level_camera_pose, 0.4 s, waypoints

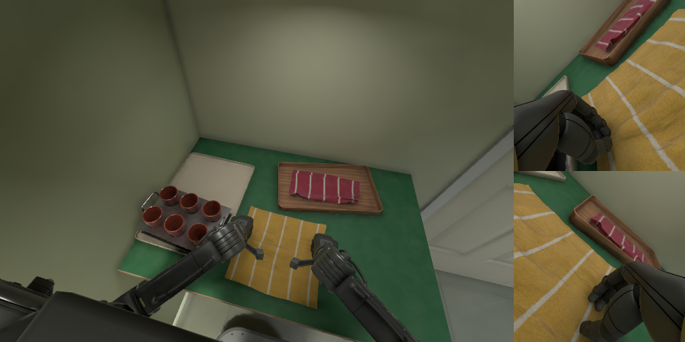R 174 671 245, 0 100 1, 26 -1 97, 21, tips 13 12 104, 21 48 106, 5 43 105, -8 34 55, -18 33 50. L -32 673 301, 1 100 2, -26 2 -97, 0, tips 13 -29 102, 18 -40 104, 5 -41 103, -8 -34 48, -18 -35 43. Base. Head 14 50. Camera 684, 0 76 64, 100 0 0
R544668311500600501526499597021t500500500i500500500m500500500r500500500l500500500 L492668325501600502474502403000t500500500i500500500m500500500r500500500l500500500 B500500500 E500500

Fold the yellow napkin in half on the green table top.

R544669311500600501526499597015i499490498m500497499 L492669325t500495499i500504499m500504500r500499498
